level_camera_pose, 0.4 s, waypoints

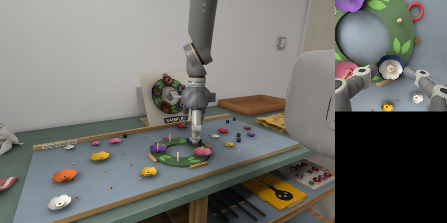R 96 267 662, 0 100 0, 5 0 100, 47, tips 0 -37 176, 30 111 167, 0 33 179, -30 111 168. Base. Camera 327, 0 27 96, 100 0 0
R524567416500600500505500600047t500500500i500500500m500500500r500500500 B500500500

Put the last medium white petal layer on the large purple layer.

R524566416500600500505500600051t500498500i500510492m500502500r500510493
